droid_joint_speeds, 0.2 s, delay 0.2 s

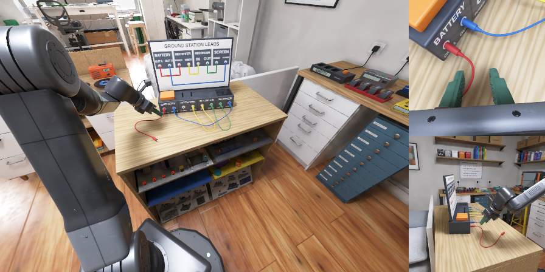R joints 40 36 85 -42 49 88, 397 -500 80, -13 -56 -82, -97 22 0, 34. Torso joints 356. Base. Head -60 45. Camera -128 -72 540, 35 -61 -71, -87 -50 0

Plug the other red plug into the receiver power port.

[-0.13, 0.14, -0.26, 0.24, 0.72, 0.82, 0.69, 0.000, 0.000, 0.000, 0.00, 0.00, 0.00]
